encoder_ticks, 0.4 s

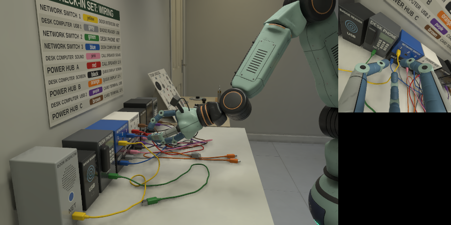R joints -28 8 126 49 -44 54, 545 150 141, 92 -8 -39, -6 -100 6, 29, tips 0 -22 146, 20 11 147, -20 11 147. Torso joints 115. Base. Camera 354 903 381, 18 -96 -22, -98 -19 -1
1733,2143,3484,2607,1549,2660,29,0,-22,146,20,11,147,-20,11,147,115,0,0,2048

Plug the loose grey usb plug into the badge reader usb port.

1857,2007,3499,2493,1931,2563,30,0,-23,146,20,11,146,-20,11,147,115,0,0,2048
